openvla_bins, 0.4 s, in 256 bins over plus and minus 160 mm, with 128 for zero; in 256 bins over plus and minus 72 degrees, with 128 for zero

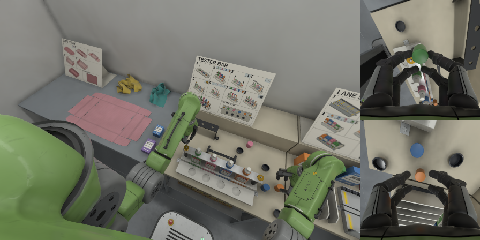R 498 307 723, 0 61 79, 11 -79 61, 37, tips 18 -26 146, 18 27 147, -18 26 147, -18 -26 146. L 35 89 767, 0 59 81, 63 -62 46, 27, tips 19 22 147, 18 -22 147, -18 -9 143, -18 10 143. Base. Camera 847, 0 -60 -80

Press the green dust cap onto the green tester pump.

146 143 136 128 144 149 74 128 128 128 128 128 128 128 128 128 128 128 128 173 151 85 128 128 128 26 128 128 128 128 128 128 128 128 128 128 128 128 128 128 128
